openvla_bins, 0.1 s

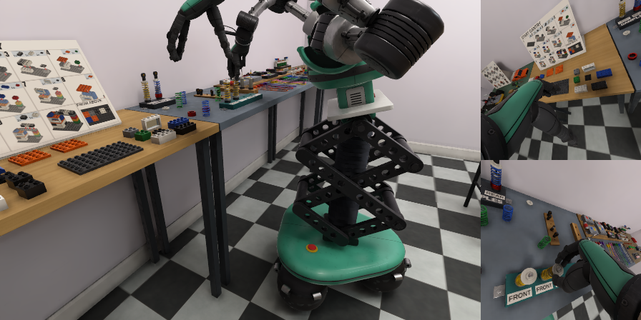R -22 -344 1076, 3 91 42, -36 -39 85, 23, tips 15 27 124, 24 65 125, 6 65 125, -10 41 61, -22 40 55. L -85 -239 587, 4 91 42, 99 1 -12, 96, tips 15 12 123, 21 -106 124, 4 -106 125, -13 -107 122, -28 -104 102. Base. Camera 1042, -3 -91 -41

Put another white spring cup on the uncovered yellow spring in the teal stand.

128 129 128 128 128 128 20 128 127 129 128 128 128 128 128 128 128 128 128 128 128 128 128 128 128 128 128 128 255 128 128 128 128 128 128 128 128 128 128 128 128 128 128 128 128 128 128
